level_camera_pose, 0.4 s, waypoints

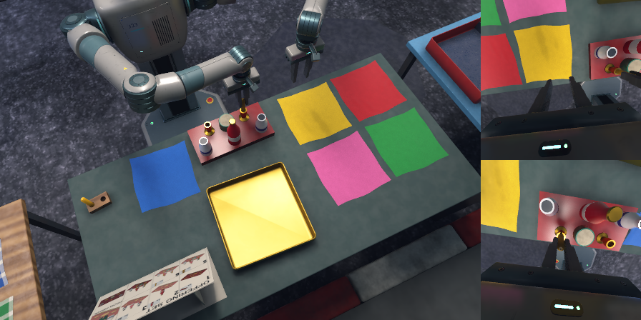R -40 1128 746, 0 100 0, -91 0 -41, 17. L 185 1047 807, 0 100 -1, -91 0 -41, 44. Base. Camera 1274, -4 92 40, 100 4 0
R490782436500600500409500459017 L546762452500600499409500459044 B500500500

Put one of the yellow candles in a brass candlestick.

R490785436500600500409500459009
